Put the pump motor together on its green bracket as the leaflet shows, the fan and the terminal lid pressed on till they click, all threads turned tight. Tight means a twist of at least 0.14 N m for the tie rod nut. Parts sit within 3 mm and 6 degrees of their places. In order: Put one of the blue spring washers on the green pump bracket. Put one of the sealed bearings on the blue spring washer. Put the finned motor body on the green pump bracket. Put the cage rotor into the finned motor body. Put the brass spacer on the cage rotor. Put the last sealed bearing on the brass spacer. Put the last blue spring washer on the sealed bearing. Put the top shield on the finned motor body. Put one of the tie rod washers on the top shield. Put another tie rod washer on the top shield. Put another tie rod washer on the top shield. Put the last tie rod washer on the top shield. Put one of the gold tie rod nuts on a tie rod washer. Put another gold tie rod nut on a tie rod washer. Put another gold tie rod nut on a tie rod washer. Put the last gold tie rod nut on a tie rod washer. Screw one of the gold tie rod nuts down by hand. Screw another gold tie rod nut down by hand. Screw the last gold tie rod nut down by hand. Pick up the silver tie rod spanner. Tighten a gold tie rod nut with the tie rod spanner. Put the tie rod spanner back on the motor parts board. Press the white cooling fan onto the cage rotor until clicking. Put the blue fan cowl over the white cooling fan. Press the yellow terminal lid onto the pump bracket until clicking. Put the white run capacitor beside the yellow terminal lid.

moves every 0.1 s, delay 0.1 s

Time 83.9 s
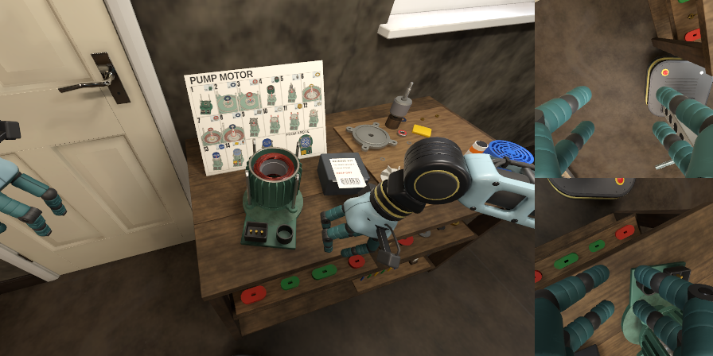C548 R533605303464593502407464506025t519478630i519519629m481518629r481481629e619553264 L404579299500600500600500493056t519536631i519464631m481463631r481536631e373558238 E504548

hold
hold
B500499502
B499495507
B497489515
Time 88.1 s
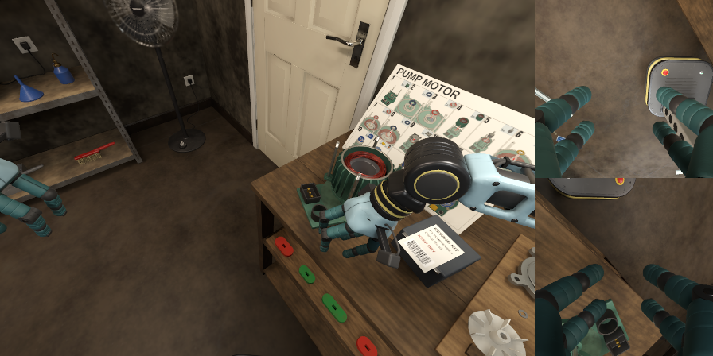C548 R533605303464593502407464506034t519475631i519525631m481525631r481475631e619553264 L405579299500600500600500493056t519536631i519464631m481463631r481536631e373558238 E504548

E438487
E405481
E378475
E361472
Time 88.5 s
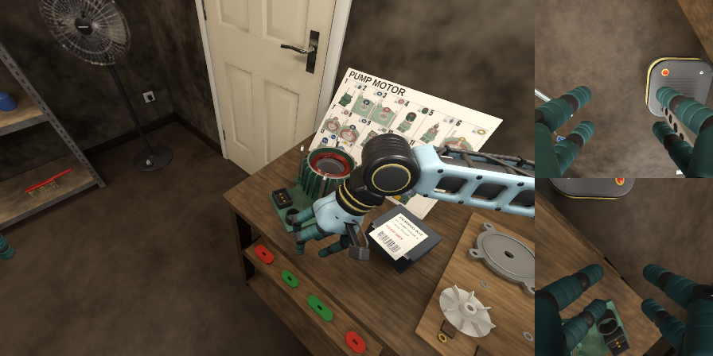C545 R517606308464593495408464486034t519475631i519525631m481525631r481475631e609554288 L392580277500600500599500515056t519536631i519464631m481463631r481536631e374559210 E492545

E355470
E361472
E380475
E408481
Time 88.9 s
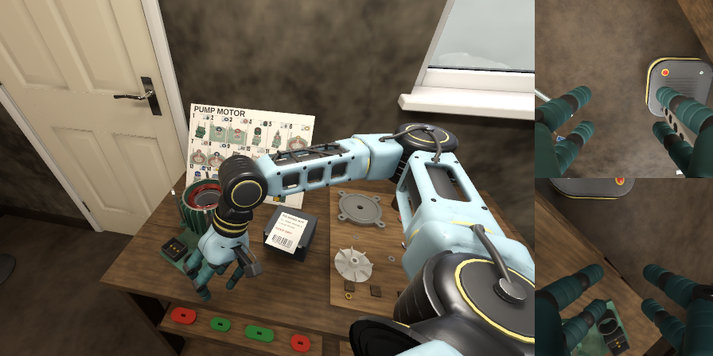C538 R469609302474593475432464436034t519475631i519525631m481525631r481475631e556557338 L384583205500600500573500569056t519536631i519464631m481463631r481536631e407561140 E457538

E444489
hold
hold
hold
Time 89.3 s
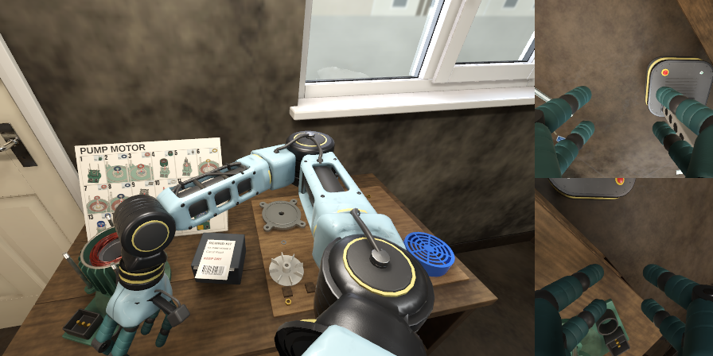C535 R447610288483593468455464418034t519475631i519525631m481525631r481475631e519558350 L397584170500600500548500588056t519536631i519464631m481463631r481536631e439563115 E439535

hold
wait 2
R506498514501501500500
R512495529502503499500
R519493546503505498500
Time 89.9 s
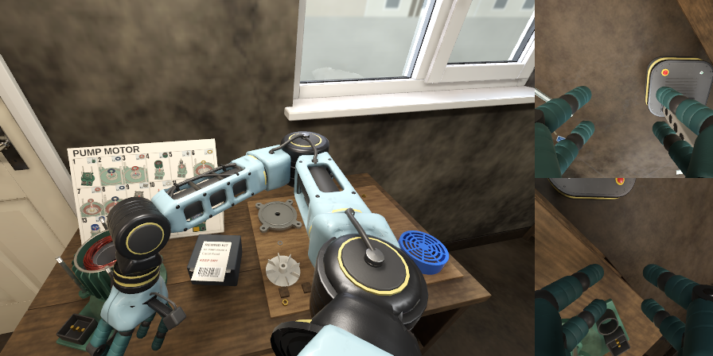C535 R446610288483593468456464418034t519475631i519525631m481525631r481475631e518558350 L398584169500600500547500588056t519536631i519464631m481463631r481536631e441563115 E438534

R524491557503506498500
R528490564504507498500
R531490566505507497500
R535490565505507497500
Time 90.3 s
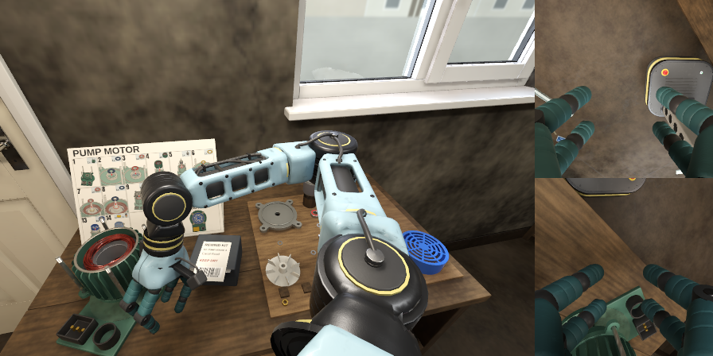C535 R453608305483594472451467419034t519475631i519525631m481525631r481475631e533558350 L398584169500600500547500588056t519536631i519464631m481463631r481536631e441563115 E438534

R538490564505507497500
R541490562504507496500
R544490560505507496500
R546490559505507496500
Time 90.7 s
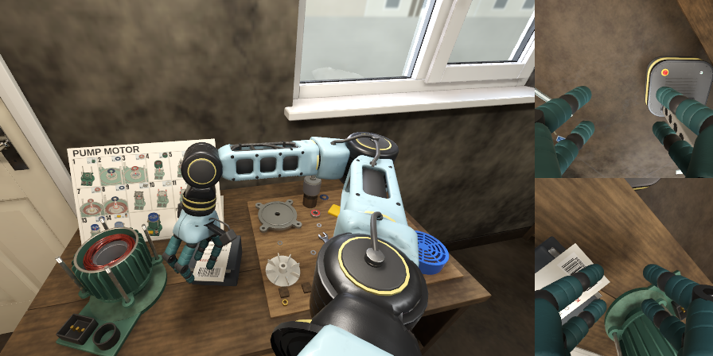C535 R464605325483596477444472422034t519475631i519525631m481525631r481475631e549557346 L397584169500600500547500588056t519536631i519464631m481463631r481536631e440563115 E438534

R547490558505507496500e534501482
R547490558504507496500e529502483
R547489558504507496500e524503485
R548489558504507496500e519502487
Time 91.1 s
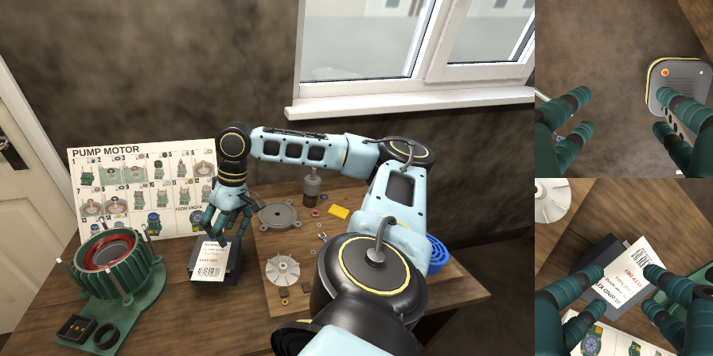C535 R476602342485597482438477425034t519475631i519525631m481525631r481475631e560557340 L397584169500600500547500588056t519536631i519464631m481463631r481536631e440563115 E438534

R548490557504507496500e516501489
R548490557504508496500e512501491
R548490558505508495500e507501494
R547490558505508495500
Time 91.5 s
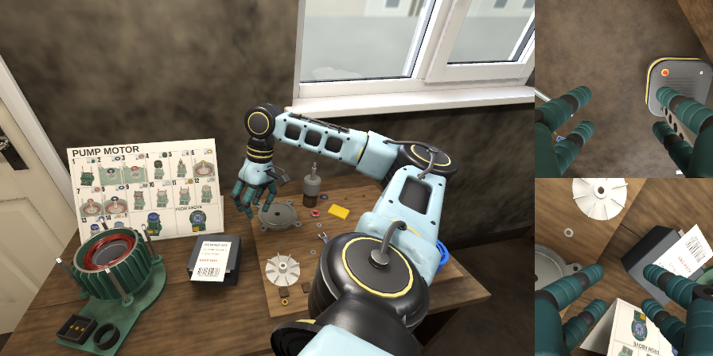C535 R492598363488598487431482430034t519475631i519525631m481525631r481475631e566557336 L397584169500600500547500588056t519536631i519464631m481463631r481536631e440563115 E438534

R547490558504507495500
R547490557504507495500
R547490557504507495500
R547490557505507495500
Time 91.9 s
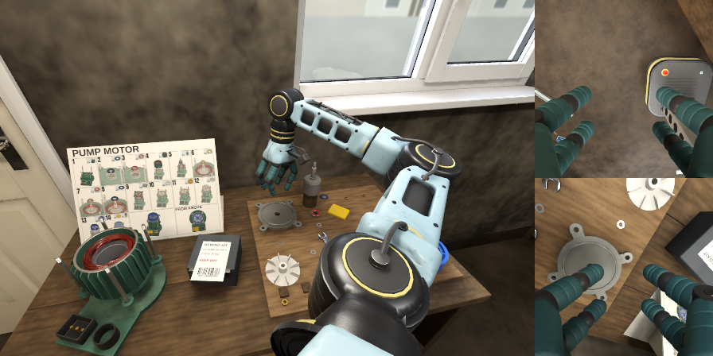C535 R507595382491599492425488435034t519475631i519525631m481525631r481475631e566557335 L397584169500600500547500588056t519536631i519464631m481463631r481536631e440563115 E438534

R547490557505507495500
R547490558505507495500
R547491558504508495500
R544494554504507495500
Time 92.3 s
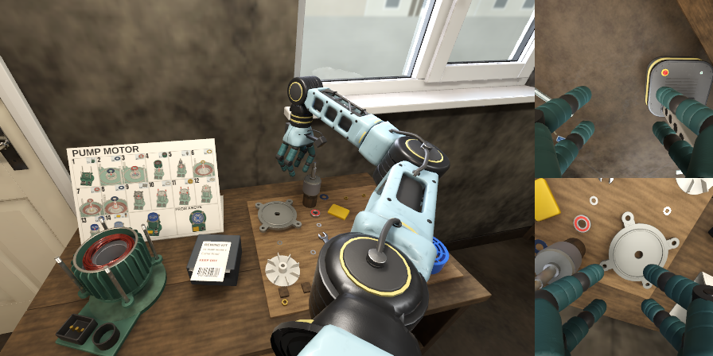C535 R521592400495600496420493441034t519475631i519525631m481525631r481475631e562556339 L397584169500600500547500588056t519536631i519464631m481463631r481536631e440563115 E438534

R539497547504507495500
R527499532
R516500517
hold
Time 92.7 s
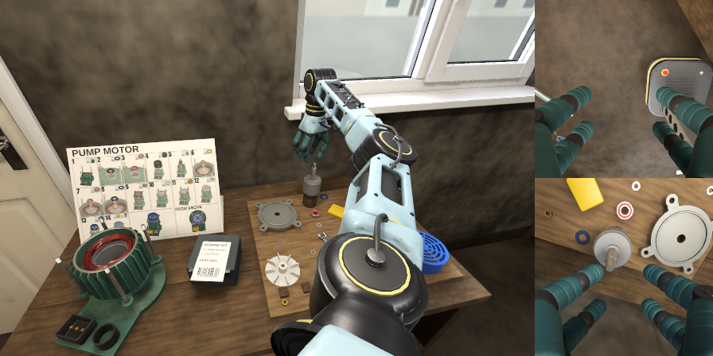C535 R534591416498600499415498447034t519475631i519525631m481525631r481475631e551555344 L397584169500600500547500588056t519536631i519464631m481463631r481536631e440563114 E438534

hold
hold
R500499500
hold
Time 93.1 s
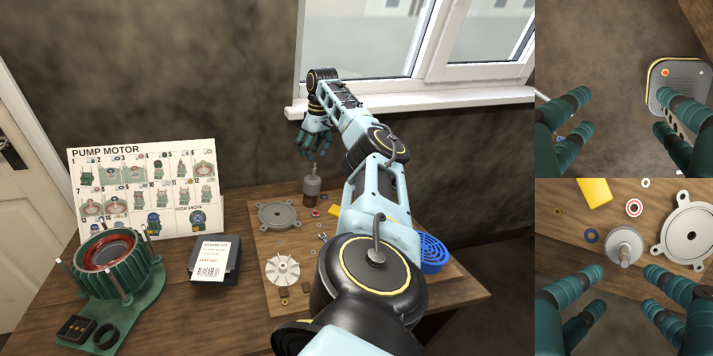C535 R536591418500600500415500447034t519475631i519525631m481525631r481475631e549555345 L397584169500600500547500588056t519536631i519464631m481463631r481536631e440563115 E438534

hold
R500510499
R500521498
R500529498499500500500
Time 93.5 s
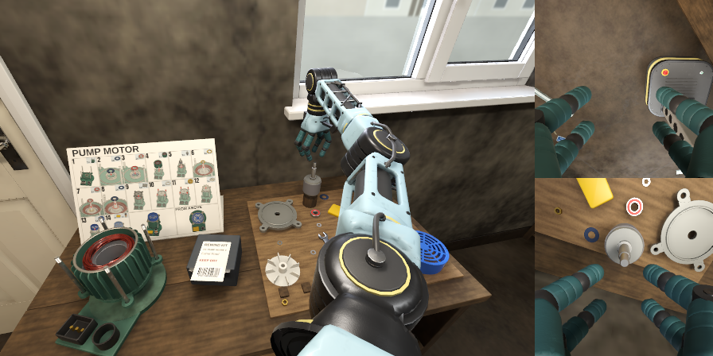C535 R535591418500600500415500447034t519475631i519525631m481525631r481475631e549555345 L397584169500600500547500588056t519536631i519464631m481463631r481536631e440562115 E438534

R501531499
R501526499
R501519499
hold
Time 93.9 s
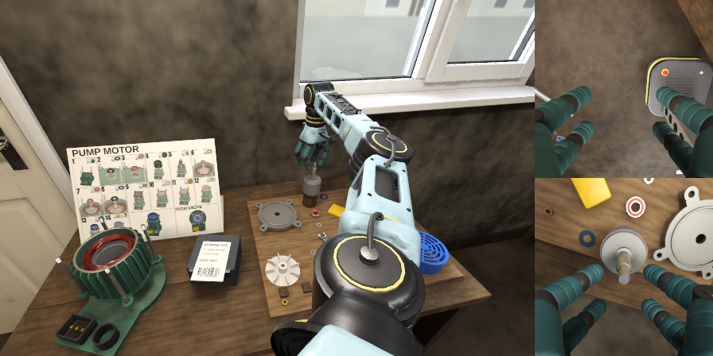C535 R535601418500600499415500447034t519475631i519525631m481525631r481475631e551556344 L397584169500600500547500588056t519536631i519464631m481463631r481536631e440562115 E438534

R501504499
hold
hold
hold
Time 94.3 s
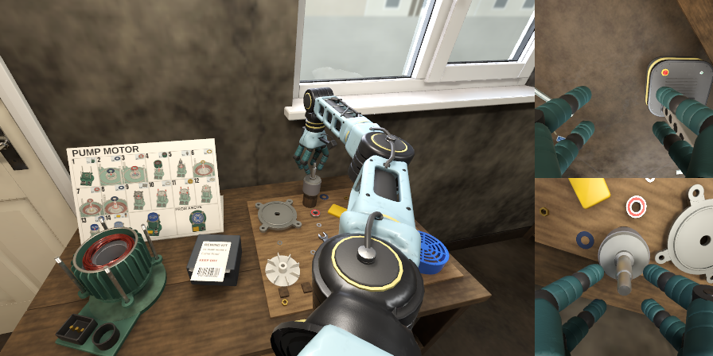C535 R535604418500600499415500447034t519475631i519525631m481525631r481475631e552556344 L397584169500600500547500588056t519536631i519464631m481463631r481536631e440562115 E438534

hold
hold
R500499498
R500499497
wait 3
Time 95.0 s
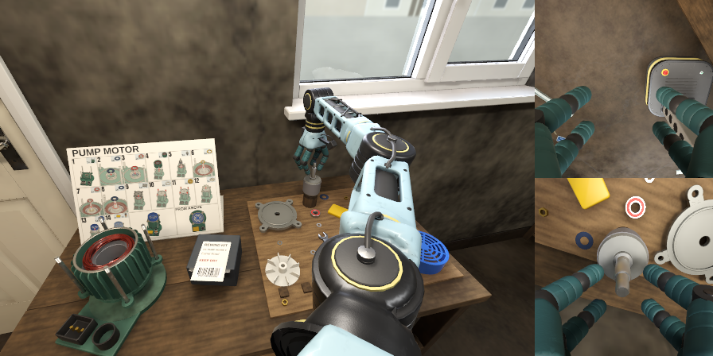C535 R535604418500600499415500447034t519475631i519525631m481525631r481475631e552556344 L397584169500600500547500588056t519536631i519464631m481463631r481536631e440562115 E438534

hold
Rt500506500i500495500m500496500r500505500
hold
Rt500506500i500495500m500496500r500505500
Rt500506500i500495500m500496500r500505500
Rt500506500i500495500m500496500r500505500
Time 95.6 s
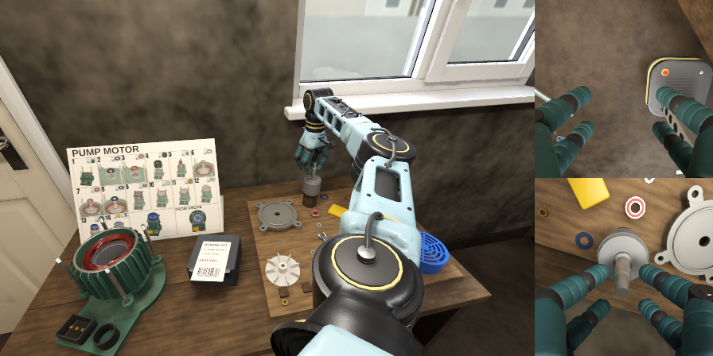C535 R535604418500600499415500447024t519481631i519521631m481521631r481479631e553556344 L397584169500600500547500588056t519536631i519464631m481463631r481536631e440562115 E438534

Rt500506500i500495500m500496500r500505500
Rt500506500i500495500m500496500r500505500
Rt500500499i500495500m500496500r500505500
Ri500501500m500496500r500505500
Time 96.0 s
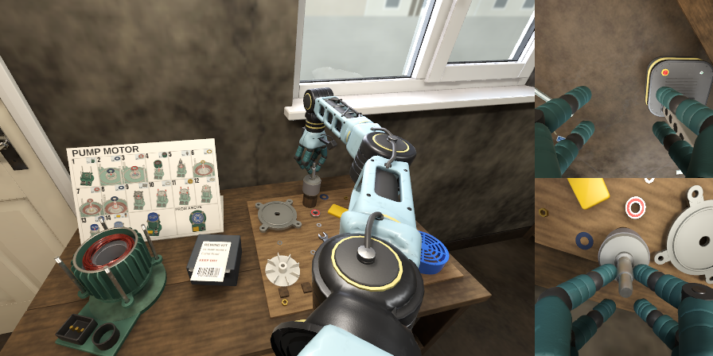C535 R535604418500600499415500447013t519487632i519516631m481517631r481484631e552556344 L397584169500600500547500588056t519536631i519464631m481463631r481536631e440562115 E438534

Ri500501499m500496500r500505500
Ri500501500m500496500r500505500
Rm500496500r500505500
Rt500499500m500496500r500505500
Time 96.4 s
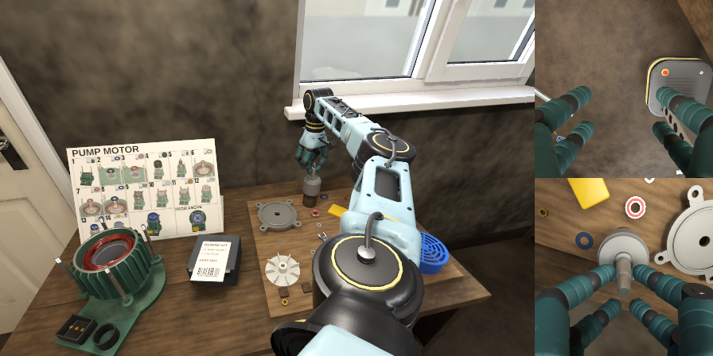C535 R535604418500600499415500447014t519485631i519516631m481512631r481491631e552556344 L397584169500600500547500588056t519536631i519464631m481463631r481536631e440562115 E438534

Rm500496500
Rm500496500
Rm500495500
Rt500505498i500490496m500492496r500509495
Rt500518492i500472486m500475484r500527483
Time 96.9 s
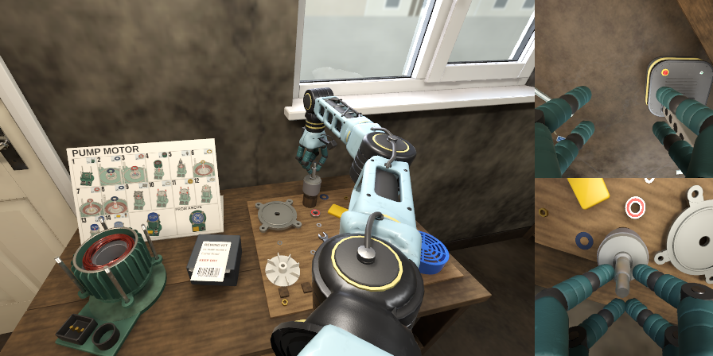C535 R535604418500600499415500447015t519484631i519516631m481508631r481494631e552556344 L397584169500600500547500588056t519536631i519464631m481463631r481536631e440562115 E438534

Rt500527484i500460472m500462469r500539467
Rt499529482i500459468m500460465r500541463
R500498499i500460468
hold
Rt500527483
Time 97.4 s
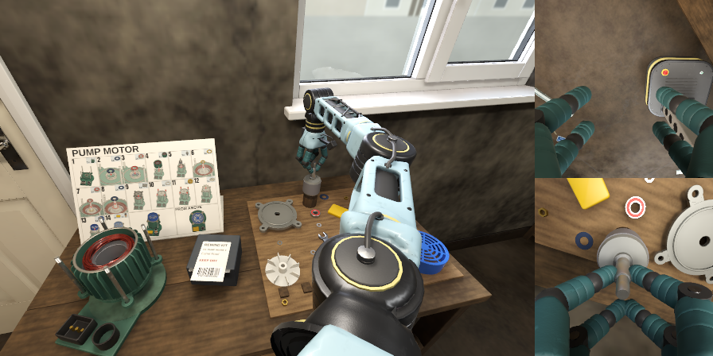C535 R535604417500600499415500447007t518488629i519511630m481506630r481497630e553556344 L397584169500600500547500588056t519536631i519464631m481463631r481536631e440562115 E438534

hold
Rt501523488i500465476m500465473r500535472
Rt500518492i500472483m500472481r500529480
Rt500512495i500480490m500480488r500521487
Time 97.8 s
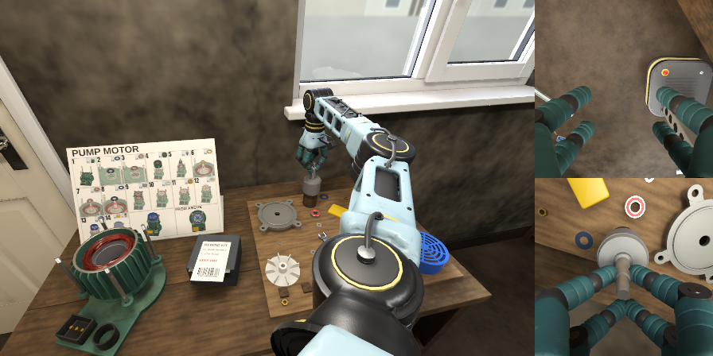C535 R535604418500600499415499447008t519488629i519511630m481506630r481497630e552556344 L397584169500600500547500588056t519536631i519464631m481463631r481536631e440562114 E438534

Rt500512495
Rt500513494i500479489m500479487r500522486
R501498498
Rt500515494i500477488m500477486r500524485
Rt500515493i500476487m500476485r500525484
Rt500516493m500475484r500526483
Ri500475486m500474484
Rt500517492i500474485m500473483r500527482
Ri500473484m500473482r500528481
R500497499t500518491i500472483m500472481r500529480
R500493499t500519491i500471482m500471480r500530479
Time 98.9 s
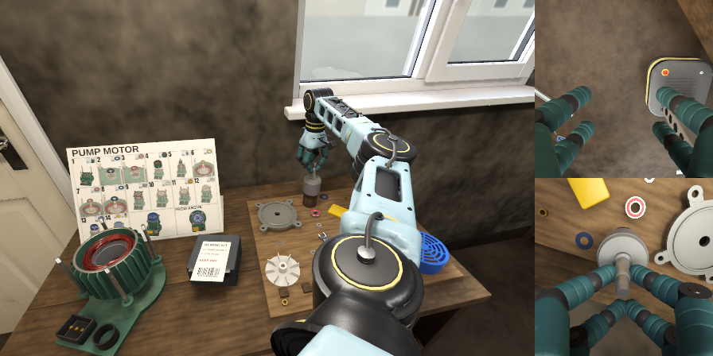C535 R535604417500600499415500447008t519487630i519511630m481506630r481496630e553556343 L397584169500600500547500588056t519536631i519464631m481463631r481536631e440562114 E438534

R500488499t500520490m500470479r500530478
R500480498t500521489i500468479m500468477r500532475
R500471496t500524487i500464475m500465473r500536471
R496466493t499526484i500461470m500462467r500538466
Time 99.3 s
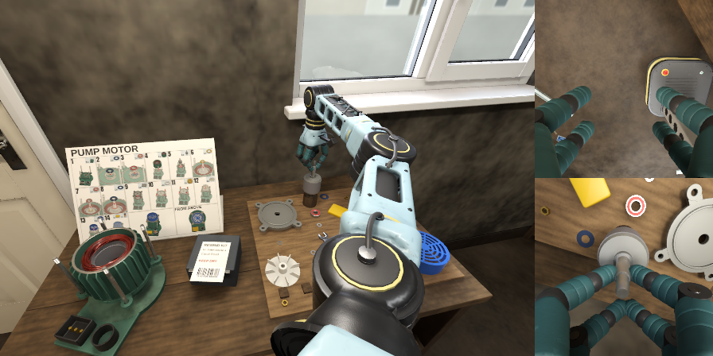C535 R535601417500600499415499447008t519487630i519511630m481506630r481497630e552556343 L397584168500600500547500588056t519536631i519464631m481463631r481536631e440562113 E438534

R491465491t499528483i500460468m500460465r500540463
R486463488
R481466486
R473470480
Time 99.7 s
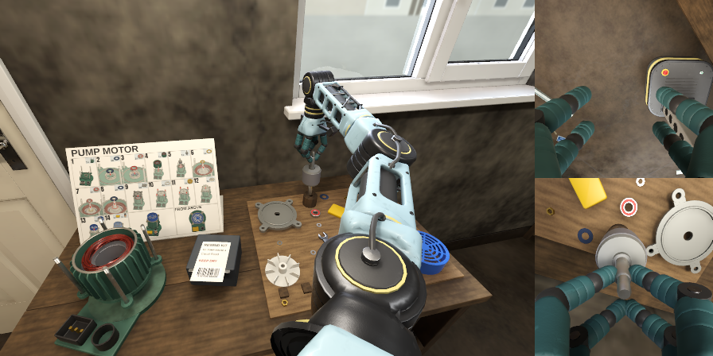C535 R532591415500600500415500447007t518488629i519511630m481506630r481497630e552555343 L397584168500600500547500588056t519536631i519464631m481463631r481536631e440563114 E438534

R465474475
R457476469
R450477465
R445477462
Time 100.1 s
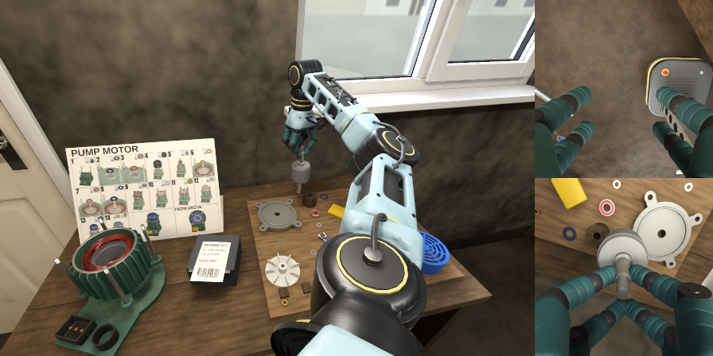C535 R521584408500600500415500447007t518488629i519511630m481506630r481497630e553555343 L397584168500600500547500588056t519536631i519464631m481463631r481536631e440563114 E438534

R444477461
R451480466
R460483471
R468485477
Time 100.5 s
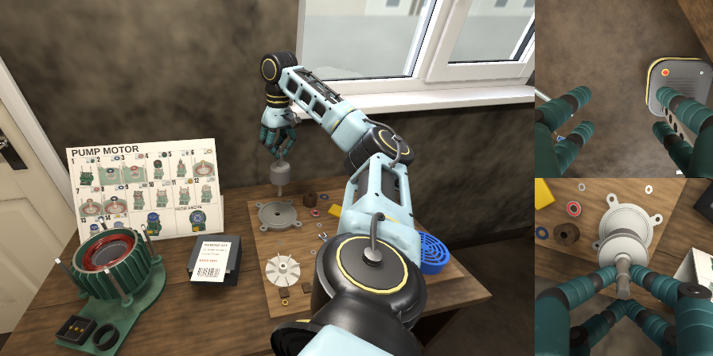C535 R506580399500600500415501447007t518488629i519511630m481506630r481497630e551554344 L397584168500600500547500588056t519536631i519464631m481463631r481536631e440563114 E438534

R471486479e486496505
R466484476
R457480470e479487506
R448477464e474482506
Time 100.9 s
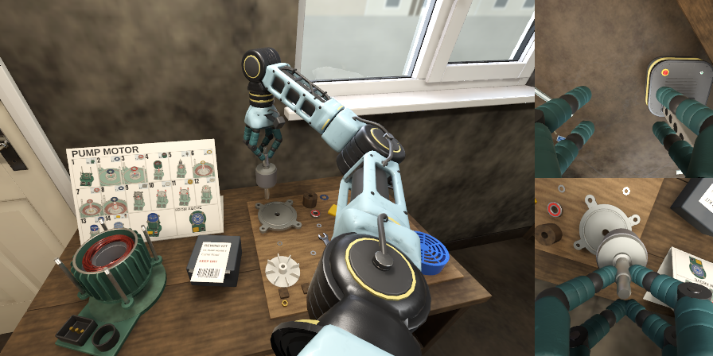C535 R494577391500600500415500447007t518488629i519511630m481506630r481497630e547554345 L397584168500600500547500588056t519536631i519464631m481463631r481536631e440563114 E438534

R444475461t501527483i499460467e470480506
R442474460e466477505
R442474460i499460467
R441475460i499460467
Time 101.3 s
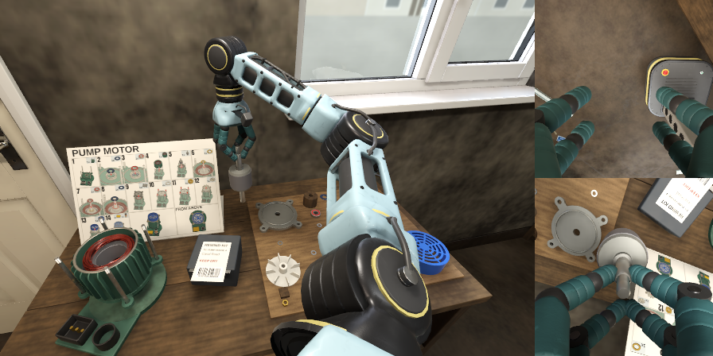C535 R476570380500600500415500447007t519488629i519511630m481506630r481497630e539548347 L398584168500600500547500588056t519536631i519464631m481463631r481536631e441563114 E438534

R441475460i499460467
R440475459
R440475459
R440476459e448477490
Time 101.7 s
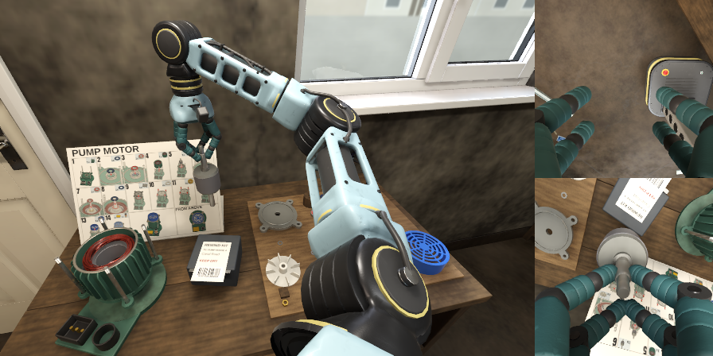C535 R460565369500600500415500447007t519488629i519511630m481506630r481497630e526541348 L398584168500600500547500588056t519536631i519464631m481463631r481536631e441563114 E438534

R441477458e449472484
R441478459e447473480
R440480459e444477475
R441484459e443483472
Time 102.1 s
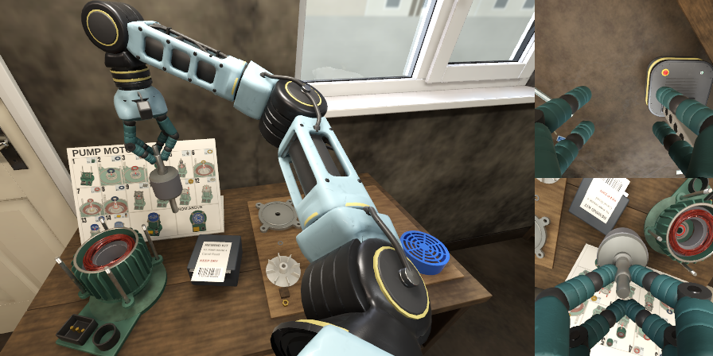C535 R439558356501600500415500448007t519488629i519511630m481506630r481497630e510534344 L398584168500600500547500588056t519536631i519464631m481463631r481536631e441563114 E438534

R441490460500500501500e444489469
R445496462e448493468
R451500466e453497468
R461505472e461501473
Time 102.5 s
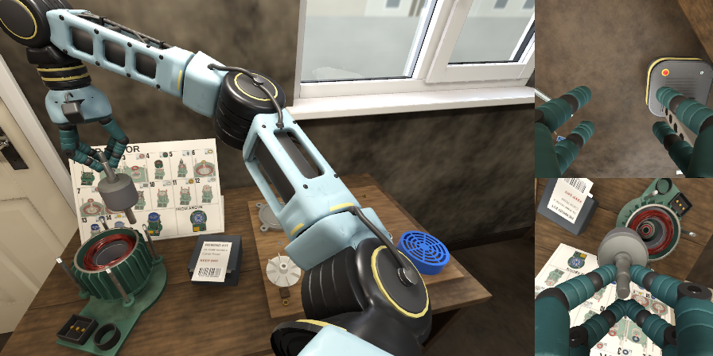C535 R420556344500600500415501448007t520488629i519511630m481506630r481497630e493529335 L398584168500600500547500588056t519536631i519464631m481463631r481536631e441563114 E438534

R470509478e470504478
R480513484e480506487
R489517491e489508495
R495514495e495507499
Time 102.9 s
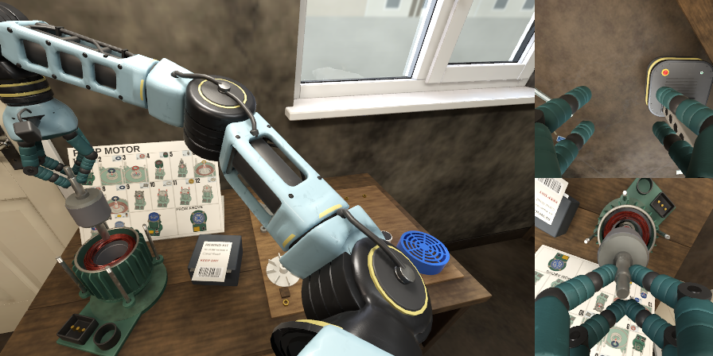C535 R410560337500600501415500448007t520488629i519511630m481506630r481497630e483530329 L398585168500600500547500588056t519536631i519464631m481463631r481536631e442563114 E438534

Re497504499
hold
hold
hold
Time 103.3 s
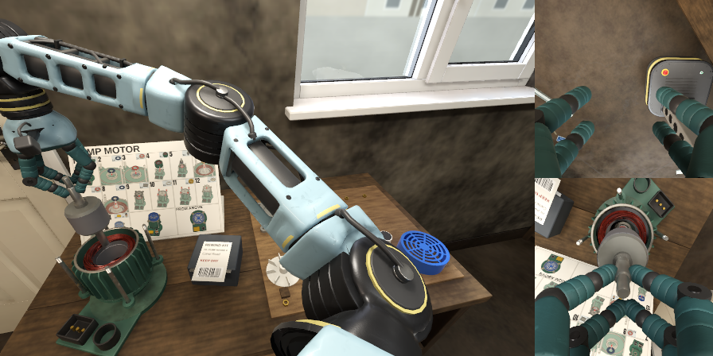C535 R409564336500600500415500448007t520488629i519511630m481506630r481497630e483531329 L398584168500600500547500588056t519536631i519464631m481463631r481536631e442563114 E438534

R503496499
R503496499499500499500
R503499500
R503503500
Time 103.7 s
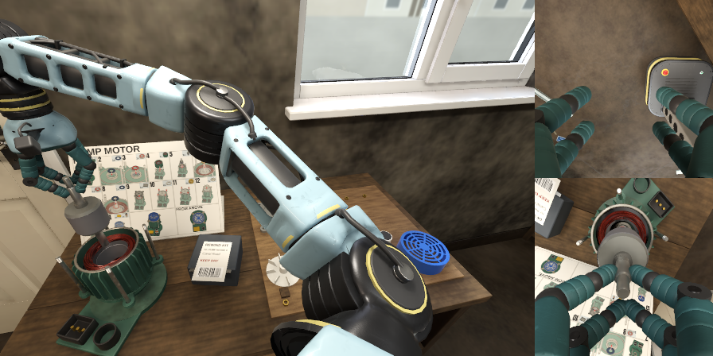C535 R409564337500600500415500448007t520488629i519511630m481506630r481497630e483531329 L398584168500600500547500588056t519536631i519464631m481463631r481536631e441563114 E438534

R502510500
R502516500
R502522500
R502525500
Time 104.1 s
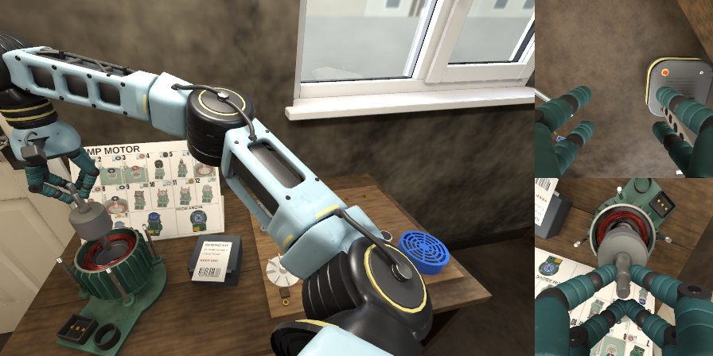C535 R409568337500600500415500448007t520488629i519511630m481506630r481497630e483533330 L398584168500600500547500588056t519536631i519464631m481463631r481536631e441563114 E438534

R503527500
R503528499e504512507
R503526499e504511506
R503522499e502509504
